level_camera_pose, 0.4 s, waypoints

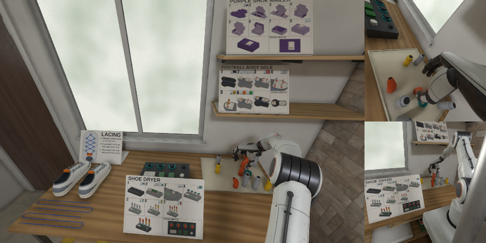R 424 691 703, 0 100 0, -54 0 84, 66, tips 21 23 177, 33 110 178, 9 110 178, -14 57 94, -31 55 84. Base. Camera 854, 0 46 89, 100 0 0
R606673426500600500446500584066t500500500i500500500m500500500r500500500l500500500 B500500500

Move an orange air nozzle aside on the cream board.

R613679425500600499444501583067t500499500r500500499
